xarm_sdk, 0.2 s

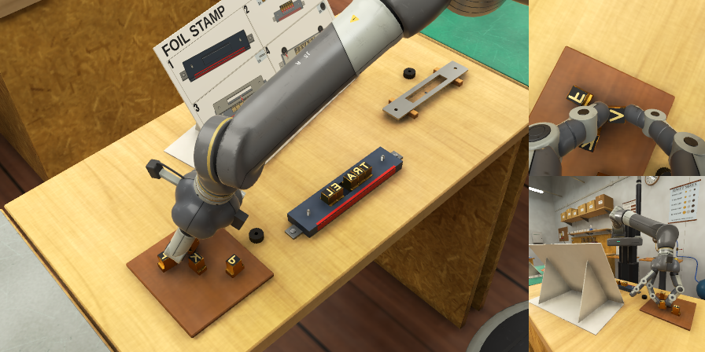R 531 659 48, 40 14 -90, 43 -90 5, 15, tips 0 -20 175, 30 113 167, 0 18 177, -30 115 165. Camera -109 920 882, 58 -38 -72, -61 -79 -7
arm.set_servo_cartesian([530.8, 659.2, 47.6, 177.0, -25.1, 26.8])
arm.set_gripper_position(82)
arm.move_thumb(0.0, -20.4, 175.2)
arm.move_index(30.3, 112.8, 166.8)
arm.move_middle(0.0, 17.5, 177.3)
arm.move_ring(-30.3, 115.2, 164.5)

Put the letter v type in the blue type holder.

arm.set_servo_cartesian([527.4, 648.3, 60.5, 177.0, -27.1, 22.3])
arm.set_gripper_position(0)
arm.move_thumb(0.0, -9.5, 171.3)
arm.move_index(30.3, 105.8, 170.8)
arm.move_middle(0.0, 1.8, 171.2)
arm.move_ring(-30.3, 107.2, 169.5)
